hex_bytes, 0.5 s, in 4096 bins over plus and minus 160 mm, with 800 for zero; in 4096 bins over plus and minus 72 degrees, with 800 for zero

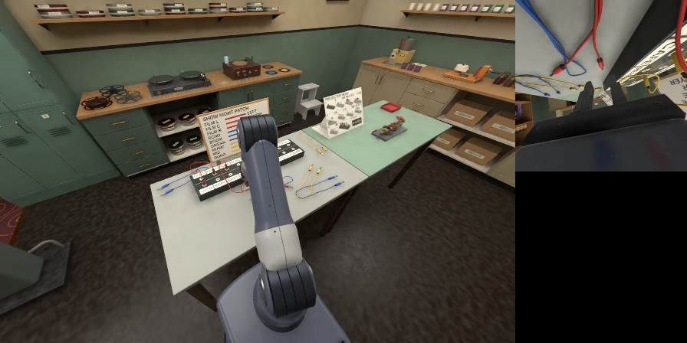R 70 686 671, 50 64 59, -76 1 65, 31. Base. Head -31 45. Camera 762, 0 71 71, 100 0 0

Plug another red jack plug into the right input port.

7C2811A6E7AF8087BFB90800800800800800
